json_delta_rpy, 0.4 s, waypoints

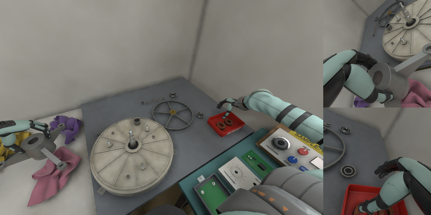R 361 -576 102, 15 24 -96, 85 -53 0, 65, tips 12 0 105, 20 78 105, 5 78 105. L 491 185 193, 0 0 -100, -50 87 0, 52, tips 13 -7 104, 20 -71 105, 5 -71 105. Base. Head -30 38. Camera 114 -43 560, 62 -39 -68, -49 -87 5

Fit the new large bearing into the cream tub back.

{"right": {"position": {"x": 145.4, "y": 50.9, "z": 17.5}, "rotation": {"roll": -0.2, "pitch": 0.0, "yaw": -9.2}, "thumb": {"thumb_x": 0.1, "thumb_y": 0.1, "thumb_z": 0.0}, "index": {"index_x": 0.0, "index_y": 0.2, "index_z": 0.0}, "middle": {"middle_x": 0.1, "middle_y": -0.2, "middle_z": 0.0}}, "left": {"position": {"x": 0.6, "y": -0.3, "z": 0.9}, "rotation": {"roll": -0.1, "pitch": 0.0, "yaw": 0.0}, "grip": 0.46, "thumb": {"thumb_x": 3.3, "thumb_y": -39.1, "thumb_z": -10.1}, "index": {"index_x": -1.8, "index_y": 20.1, "index_z": -3.0}, "middle": {"middle_x": 0.5, "middle_y": 18.9, "middle_z": -4.9}}, "base": {"forward": 0.0, "left": 0.1, "turn_left": 0.0}, "head": {"pan": -0.1, "tilt": 0.0}}
